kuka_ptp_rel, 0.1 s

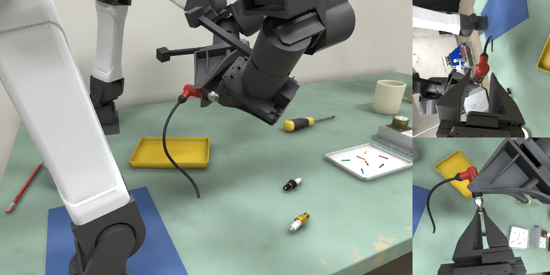R joints 11 -11 118 58 50 66, 279 -113 974, 7 67 -74, 73 47 50, 9. L joints 41 14 99 34 34 28, 250 -69 973, -31 -83 -47, 35 36 -87, 42. Camera 107 -576 1124, 26 87 -41, 96 -29 0

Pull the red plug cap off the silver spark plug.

R: GRIP(4.0)
L: PTP_REL {A1 0.00, A2 0.00, A3 0.03, A4 -0.17, A5 -0.03, A6 0.11}
L: GRIP(24.0)
